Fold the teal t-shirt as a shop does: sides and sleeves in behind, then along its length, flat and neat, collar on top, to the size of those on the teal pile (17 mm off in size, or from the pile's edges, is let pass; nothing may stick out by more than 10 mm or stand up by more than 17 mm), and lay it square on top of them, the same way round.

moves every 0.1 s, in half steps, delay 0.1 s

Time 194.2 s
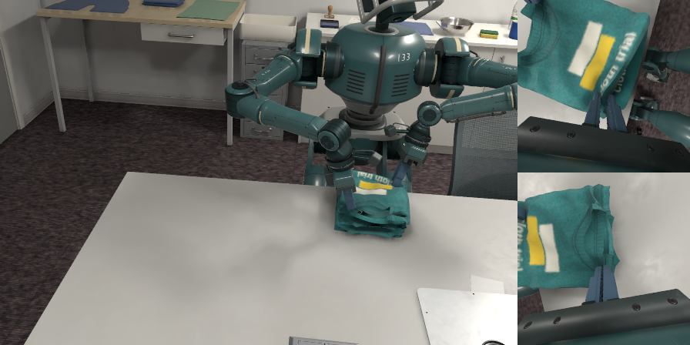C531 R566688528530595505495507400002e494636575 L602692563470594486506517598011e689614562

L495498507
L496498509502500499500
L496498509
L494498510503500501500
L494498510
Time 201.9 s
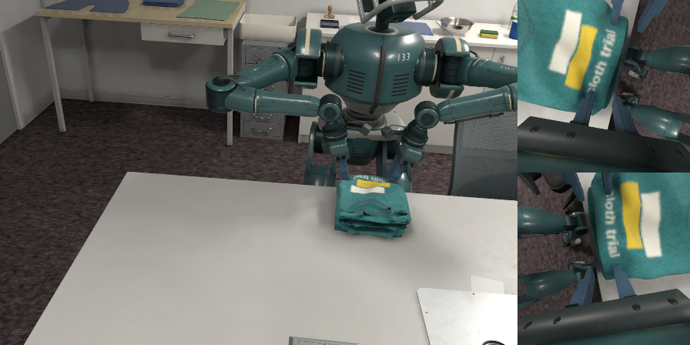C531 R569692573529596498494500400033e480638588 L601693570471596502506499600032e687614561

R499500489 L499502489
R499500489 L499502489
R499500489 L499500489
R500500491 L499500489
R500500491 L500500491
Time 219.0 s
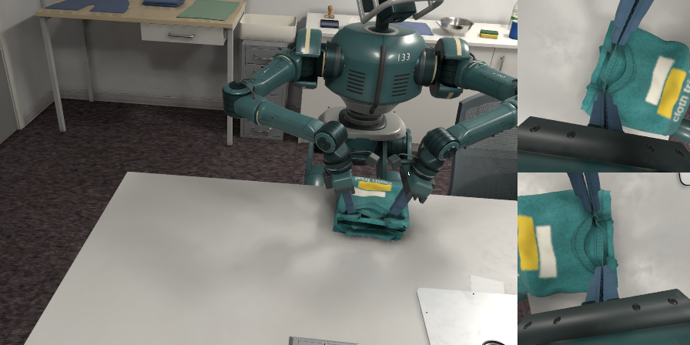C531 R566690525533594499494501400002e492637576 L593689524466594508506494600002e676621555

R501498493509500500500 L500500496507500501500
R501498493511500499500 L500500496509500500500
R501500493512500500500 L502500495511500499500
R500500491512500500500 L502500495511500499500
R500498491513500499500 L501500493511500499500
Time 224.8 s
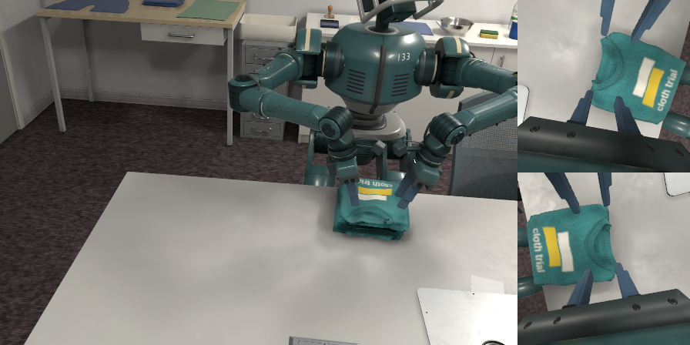C531 R566677524531595502494504400039e494630575 L595677522468595505506496600040e678614557

R501488534491500500503 L506490531493500499500
R501492530494498501500 L504492528493500499500
R500494525496498500500 L504494523
R500498516 L503496514497502499500
hold
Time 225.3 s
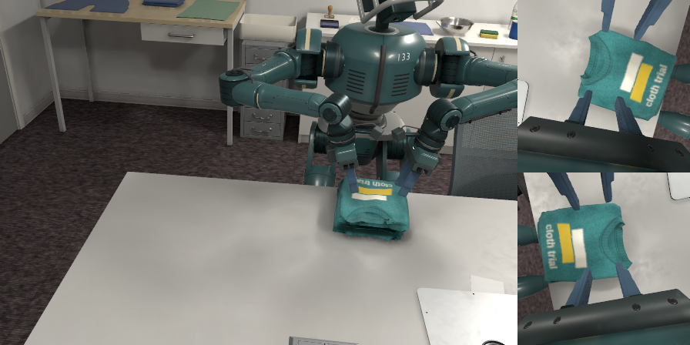C531 R566674532531595495495496400042e489629578 L596675530469595499506503600040e682611559

L498500501500500500500
hold
hold
R502502512498500501500 L502504512
R504506528 L505506525497500499500
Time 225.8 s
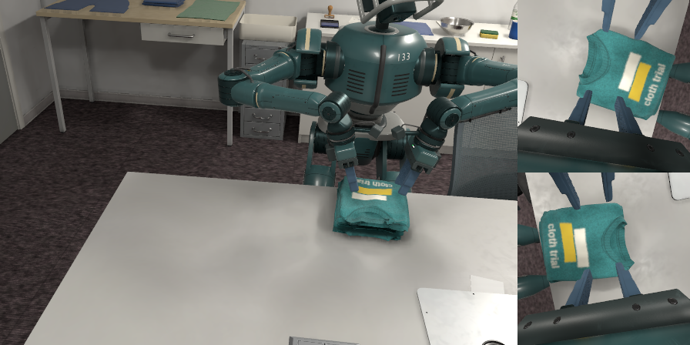C531 R566675533531595495495497400042e488630578 L596675530469595499506503600040e682611559

R503508537496500500500 L505508534496500500500
R504510544496500500500 L506510540496500500500
R505512550494500501500 L509512545495500498500e516488512
R508512555494500501500e483496514 L508512551493500499500e513488511
R507512558496500500500 L506512552493500499500e515490510
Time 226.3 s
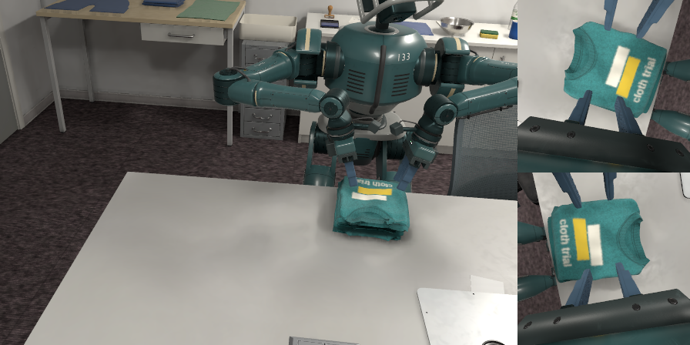C531 R568677544530595490495491401042e484630583 L598678541470595494506508599040e687608562

R507514558496500500500 L509514552494500501500e512494509
R505514559494500501500 L509514552495500498500
R506512556494500501500 L508512551495500498500
R506512552497500502500 L506512547496500500500
R505512545497500502500 L506512543496500500500
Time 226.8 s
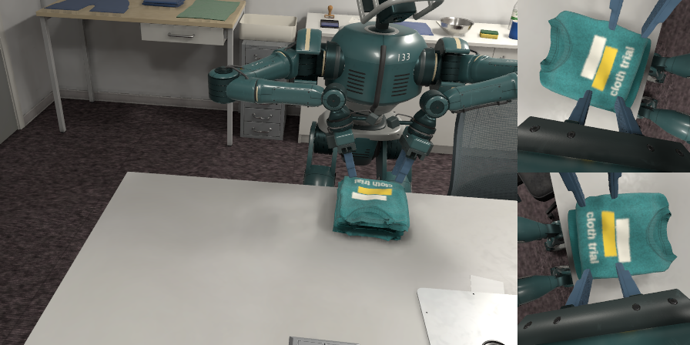C531 R570681560529594484494485401042e481631585 L600681555470595488506514599040e689607564

R504510539496500500500 L507510537496500500500
R502508533 L505508529497500499500
R503504517498500501500 L503504517
R501502506
R500500500
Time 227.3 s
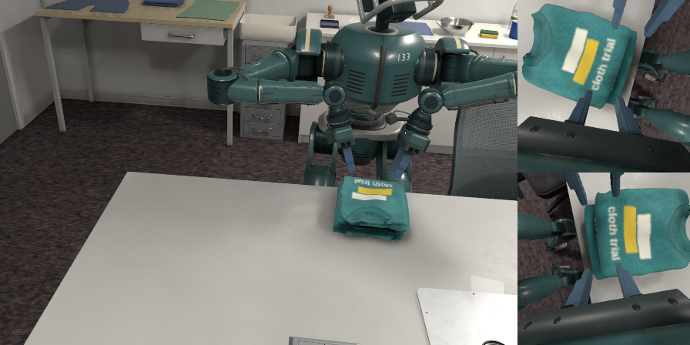C531 R571683568528594481494482402042e481632586 L601683563470594486506517598040e689607564

hold
L499502498
R500504500 L500506500
R500512500 L501512502
R500516500 L499516503e495502496
R500518500 L499518503
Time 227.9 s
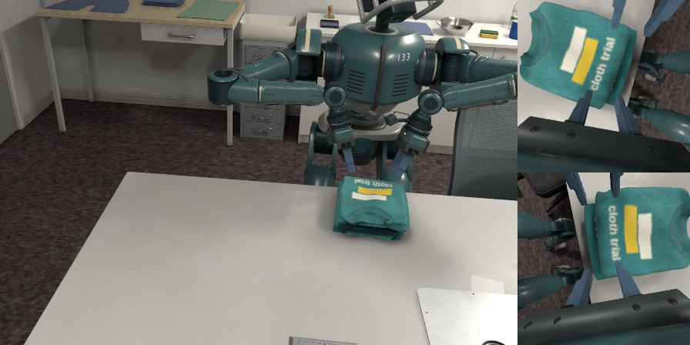C531 R571684568528594481494482402042e481633586 L601685563470594486506517598040e688608563

R501520502 L501520502
R501522502 L502522503
R502522499 L502520503
R502520499 L501518502
R500516500 L501516502
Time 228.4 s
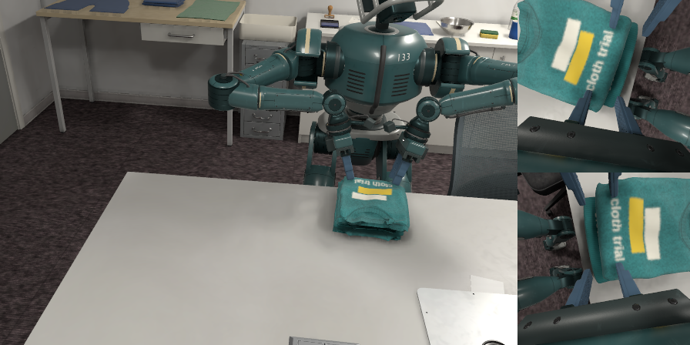C531 R571690568528594481494482402042e481637586 L601690564470594486506517598040e688612562

R500512500500500500495 L500514500498500501496
R499506498
R500502496500500500491 L501502497500500500496
R499500494 L502500495
R500498496500500500495 L501500493500500500495
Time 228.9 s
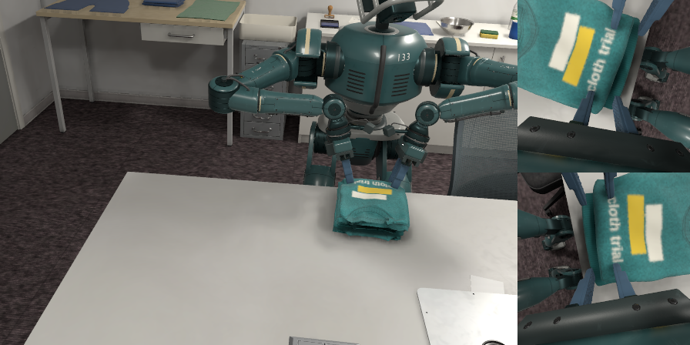C531 R571692567528594481494482402032e481638586 L602693564470594485506517598032e688613561

R500498496 L499498494
R499500494500500500495 L499498494500500500494
R501500493
R501498493500500500494 L500500496500500500495
L501498493
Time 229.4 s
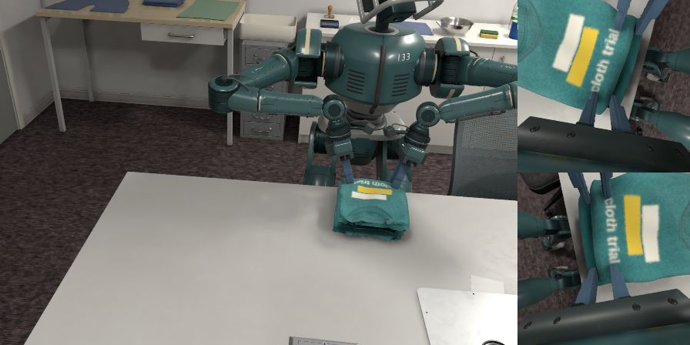C531 R571692566528594481494482402018e481637586 L601692562470594485506517598017e688613561

R500500496500500500495 L501498493500500500495
R499500494 L499500494
R499500494 L499500494
hold
hold
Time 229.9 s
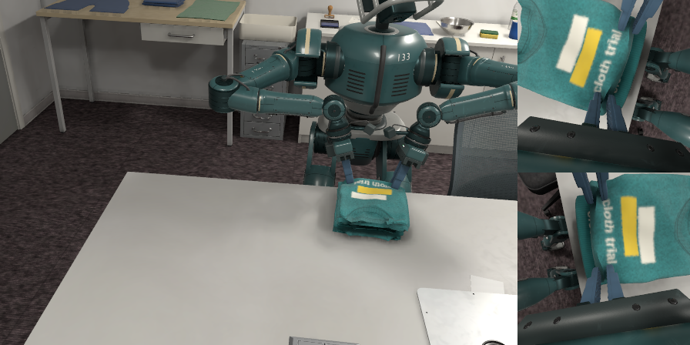C531 R571692564528594481494482402012e481637586 L601692561469594485506517598012e688613562

R500500500
R500498500 L500498500
L501498502
R499498503 L500498504
R500498504 L498498505
R498498505 L498496505
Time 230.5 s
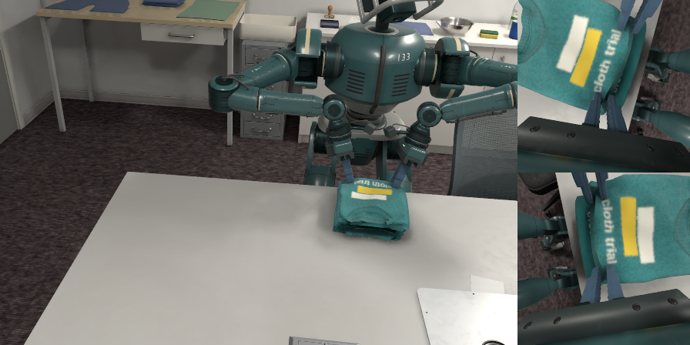C531 R571691565528594481494482402012e481637586 L601692561469594485506517598012e688612562

R499498507 L498496508
R498498508 L498498513e490492499
R497498511 L497500515
R497498511e495492503 L497500515
R497500511 L497500515
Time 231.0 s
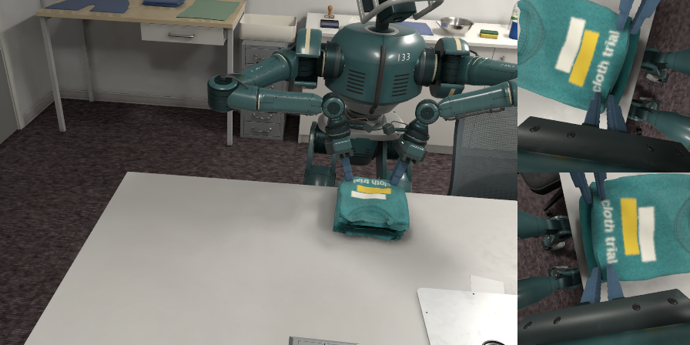C531 R570691567528594481494482402011e480636587 L601691564470594485506517598012e687611561

R498500513 L497500515
R497500511 L497500515
R498500508 L498500513
R498500505
hold
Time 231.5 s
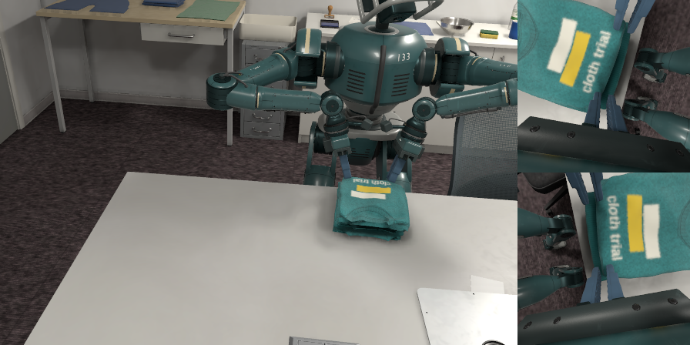C531 R570690570528594481494482402011e480636587 L600691568470594485506517598012e685612560

hold
R500494500500500500507 L500494500500500500507
R500488500498500501514 L500486500497500499514
R501484497497500499500 L501484497
R501486497497500499508 L501486497497500499510
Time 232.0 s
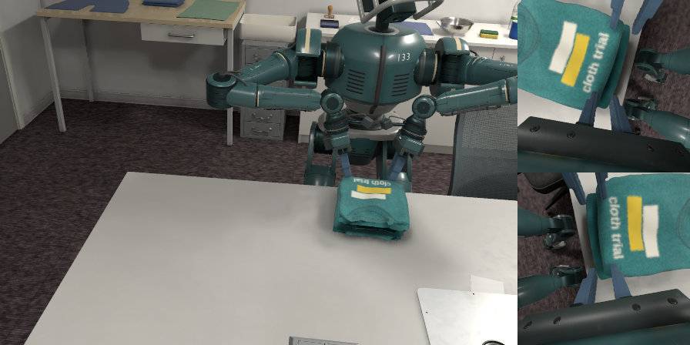C531 R570688570528594480494481402025e480635587 L600689568470594484506519598026e686610561

R501488497496500500500 L502488495496500500500
R503492498496500500506 L502492495494500501507
R503496496496500500500 L502496492
R503500496496500500507 L502500492497500499507
R503504496496500500500 L502504492496500500500
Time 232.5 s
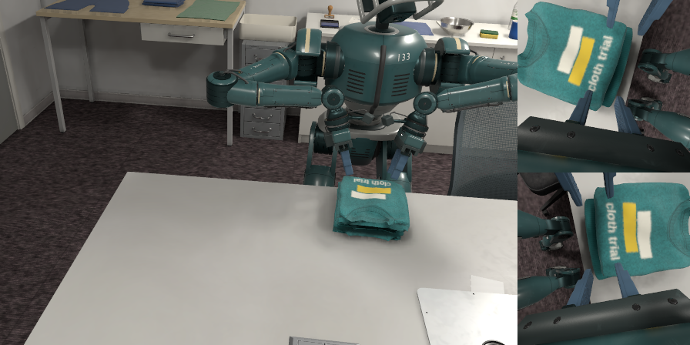C531 R570686569528593476494477403046e480634587 L601687566470593480506522597046e686609562

R503506496 L502506495
R501508497498500501500 L501508497
R500512500 L499510498497500499500
R501514502497500499500 L499514498
R500514500 L500516500498500501500
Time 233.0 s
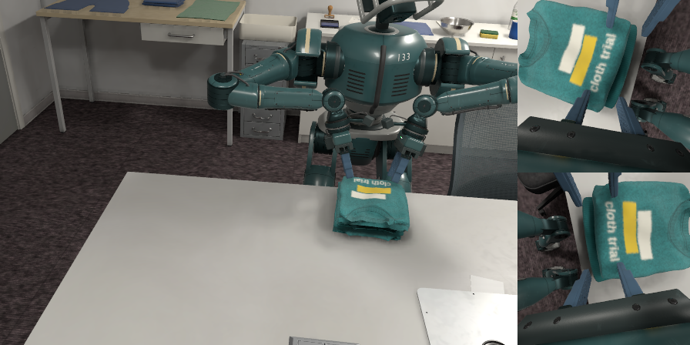C531 R570689568528593474494475403046e480636586 L601689565470593478506525597046e686611561

R500516500497500499500 L500516500497500502500
R500516500 L500516500
R500514500498500501500 L500514500497500499500
R499512498497500502494 L500512500497500499494e493502495
R500506496494500501500 L501506497496500500500
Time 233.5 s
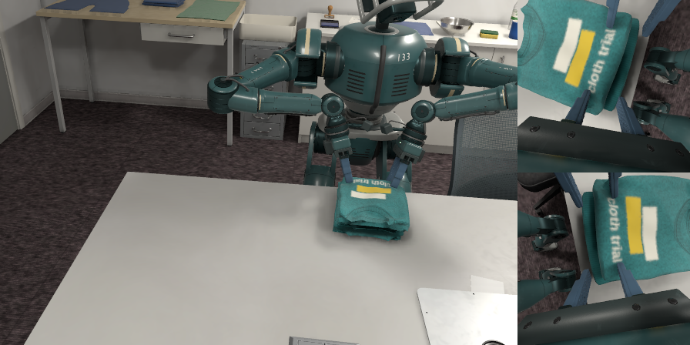C531 R570693568527592472494472404042e481639587 L601693565469592476506527596045e685614560

R500502496493500499492 L499502494491500500489
R500502496491500500500 L499502494491500500500
R499502494491500500495 L499502494491500500495
R501502493493500499500 L501502493
R502502495496500500495 L501502493496500500495
